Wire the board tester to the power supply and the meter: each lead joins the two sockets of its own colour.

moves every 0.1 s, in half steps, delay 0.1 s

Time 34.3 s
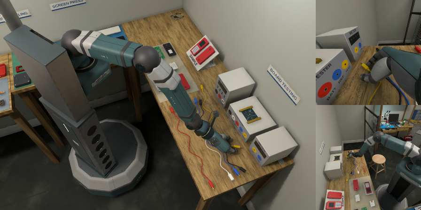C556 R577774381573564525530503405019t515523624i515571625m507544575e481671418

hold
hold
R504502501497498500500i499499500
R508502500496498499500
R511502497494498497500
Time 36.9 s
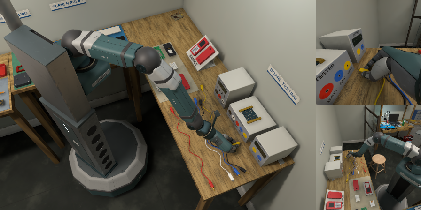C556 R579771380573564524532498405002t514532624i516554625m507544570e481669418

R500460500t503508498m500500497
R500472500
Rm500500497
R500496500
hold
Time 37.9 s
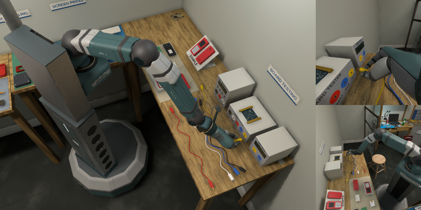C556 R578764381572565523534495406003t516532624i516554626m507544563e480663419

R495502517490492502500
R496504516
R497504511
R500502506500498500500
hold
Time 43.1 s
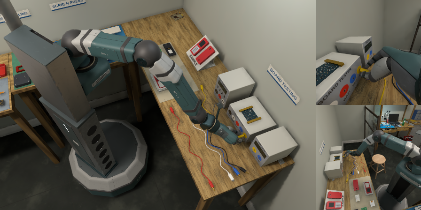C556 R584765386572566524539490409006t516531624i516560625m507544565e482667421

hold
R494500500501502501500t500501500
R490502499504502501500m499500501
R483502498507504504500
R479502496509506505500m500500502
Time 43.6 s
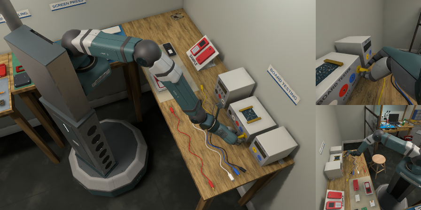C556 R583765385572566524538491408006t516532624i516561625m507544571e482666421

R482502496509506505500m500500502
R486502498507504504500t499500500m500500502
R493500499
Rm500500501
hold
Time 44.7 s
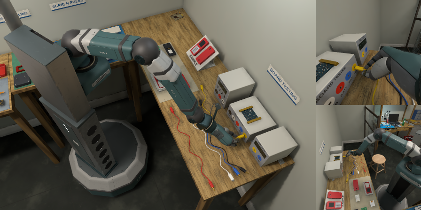C556 R578765385570567525535499406000t515536624i516555626m506544574e481663420

Rt500503500i500499499
Rt499500500i500497499
Rt500506498i501492497m500500499
Rm500500497
hold
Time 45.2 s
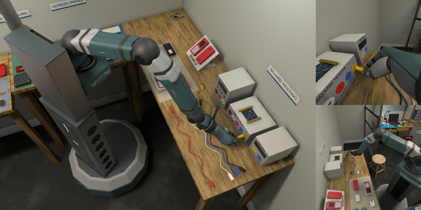C556 R578765385570567525535499406000t515538624i517552625m506544571e481663420

R501500501m500500497
R504498501i501493498m500500498
R506498503m500500498
R509500505
R511502505500498500500m500500499
R513502507
R517502508
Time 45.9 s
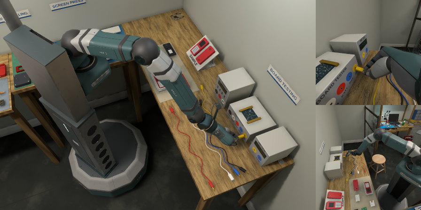C556 R579765385570567526535499407000t515540623i517550625m506544569e481664420

R519502509500498500500
R522502512
R523502514
R524504515499496499500
R526504514
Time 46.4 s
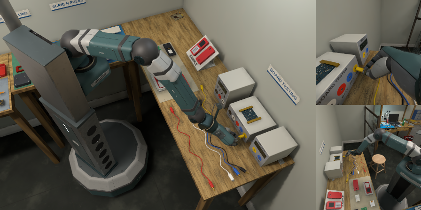C556 R580765385570567526536499407000t515540623i517550625m506544569e481664420

hold
hold
R524502515
R526498514
R524500515
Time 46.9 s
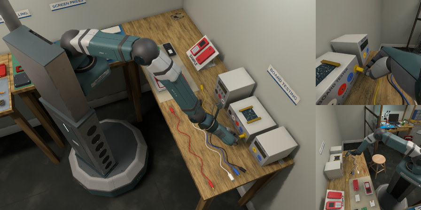C556 R581763385570567526536498407000t514539624i517550625m506544569e481663421

R519508515
R500512506t501505499i501491497m500500499
R502514504501500501500t502505498i502490496
R503514500t501506498i502489496m500500498
R501512499t501507497i502488495m500500498
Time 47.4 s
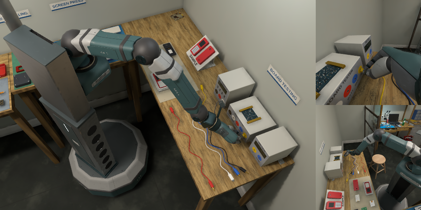C556 R583763387570566527537498407000t515540623i517551625m506544568e482665422

R500508500t501509497m500501498
Rt501510496i502488495m500501498
R499508504t501511496i502487495m500501498
Rt501512495i502486494m500500498
R499508504t501512496m500500498
Rm500500498
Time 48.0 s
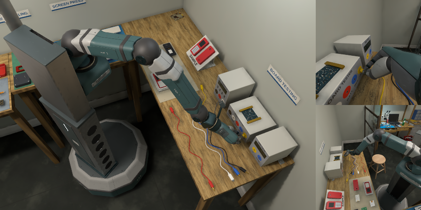C556 R583763386570566527537498407000t515540623i517550625m506545565e482665421

R499510504
hold
R499508504
R499504501
R499502499
R499500499t501507497i502492496m500500502
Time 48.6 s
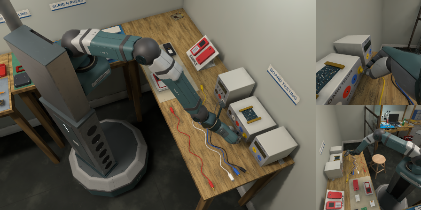C556 R583763386570567527537499407000t515540623i517550625m506545563e482664421

Rt500498500i499503500m500500506
Rt500492501i498511500m500499510
R500502500500500500500
Rt500493501i499509500
Ri499505501m500500502
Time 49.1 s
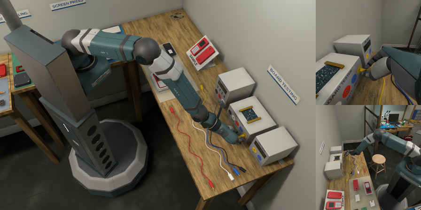C556 R583764386569567527537499407004t515533624i516560625m507544573e482664421

Rt500499500
Ri500501500m500500501
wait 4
R491502497
R483506498500502500500
R479508496
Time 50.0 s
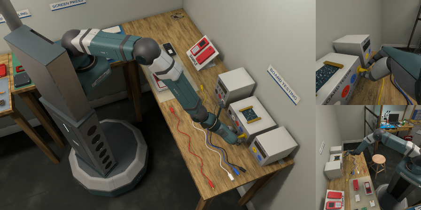C556 R581764386570567526536499407006t515532624i516562625m507544574e481664421

R482506496500502500500
R489504497
hold
hold
Rt500504500i500497500
hold
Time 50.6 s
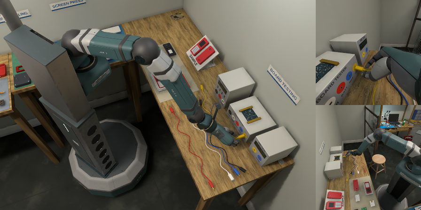C556 R579765385570567526536499407005t515533624i516561625m507544574e481663420

Rt500504500
Rt500504500i500497500
Rt499504500i500497500
Ri500497500
Rt500504500i501496500
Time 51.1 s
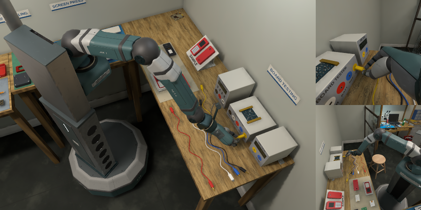C556 R579765385570567526536499407000t515539624i516557625m507544574e481663420

Rt500504500
Rt500501500i500499500
Rt501507498i501493498m500500499
Rt501508498i501492498m500500497
R503500500
Rt501507498m500500497
R507500501t501508498m500500497
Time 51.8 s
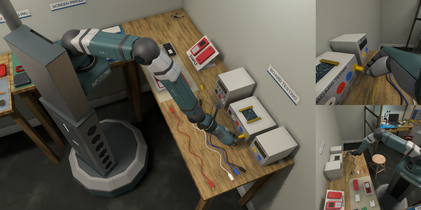C556 R579765385570567526536499407000t515541625i516554626m507544572e481663420

R510500504t501508497
R513500507i501493498
R516502507500498500500
R517502508
R520504508
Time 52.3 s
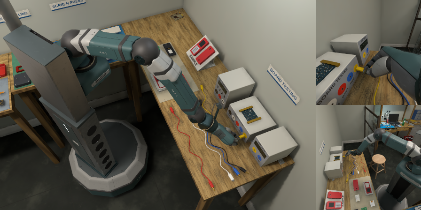C556 R580765385570567526536499407000t514543624i517552625m507544569e481664420

R521504509500498500500
R523504514
hold
R523504514
hold
hold
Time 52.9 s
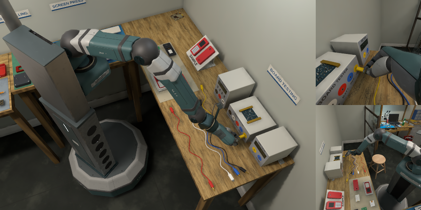C556 R580764385569567526536500407000t514543624i516552625m507544569e481664421

R511502505
R500502500499500499500
R500502500t501502499i500498498m500500501
R500502500501500499500t501495500i500504499m500500503
Rt500490501i499508500m500500505
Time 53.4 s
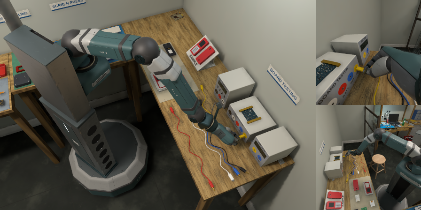C556 R580764385570567526536499407000t515542624i516553625m507544570e481663421

R501502499500500500500t500489501i499509501m500500502
Ri499509501m500500502
Rm500500501
Rt500499500i500501500
Ri500499500
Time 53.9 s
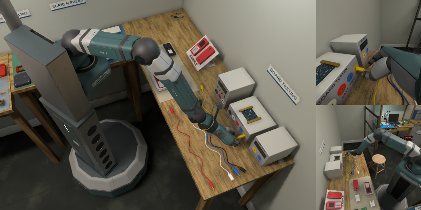C556 R580765385570567526535499406007t515532624i516563625m507544574e481663420

hold
R501500501
hold
R500500503
hold
R496500502500500497500
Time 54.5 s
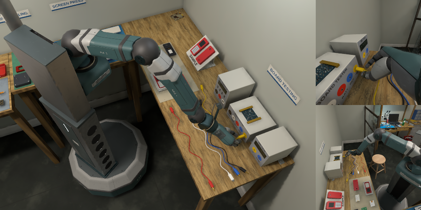C556 R580765385570567526535499406006t515532624i516562625m507544574e481663420

R493502502t500505500i500496500
R494502500500500497500
Rt500505500i500495500
Rt500505500i501495500
R500500500500500500500t500505500i501495500
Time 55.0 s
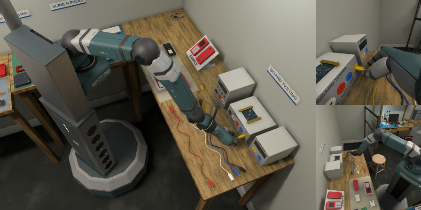C556 R579765385571565525535498406000t515536625i516558625m507544574e481663420

Rt500505500i501495500
Rt500501499i500498499
R501500501t501507498i501492498m500500499
R504500501t500508497i501491497m500500497
R506500503
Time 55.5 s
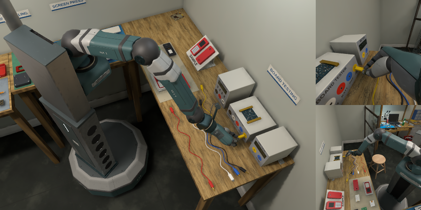C556 R579765385571565525535498406000t515541624i516554626m507544573e481664420

R510502504m500500497
R511504505500498500500m500500497
R513504507m500500497
R517504508
R519504509500498500500
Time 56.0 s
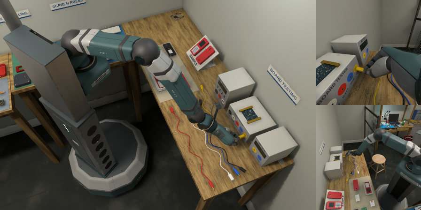C556 R580765385571565526535498406000t514542624i517552625m507544569e481664420

R521504509
R524504512
hold
R523506514
hold
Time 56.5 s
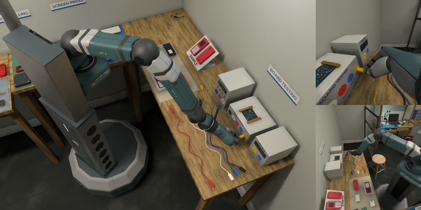C556 R580764385571566526536498407000t513542624i517551625m507544568e481664420

R523506514500498500500
Rm500500501
R513514507t505506499i501492497
R511514503t506506499i502490497m500500499
R506508503t506507498i502489496
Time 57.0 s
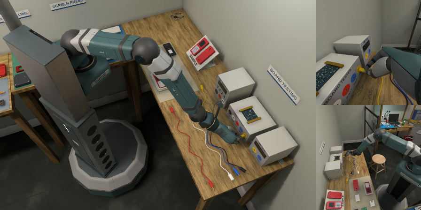C556 R582763386571565526536498407000t510544623i516554626m507544569e482664421

R500502500500500500500t506507498
R500502500t505502499i501493497m500500501
R500502500t504494501i499502499m500499504
Rt504489502i499508500m500500506
Rt503489501i499508500m500500506
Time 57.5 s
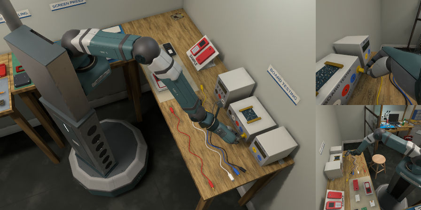C556 R581763386571565526536498407000t513542623i517554625m507543570e481663421

Ri499508501m500500502
Ri499506500m499500501
Ri500502500
R499498501
R496494499i500499500
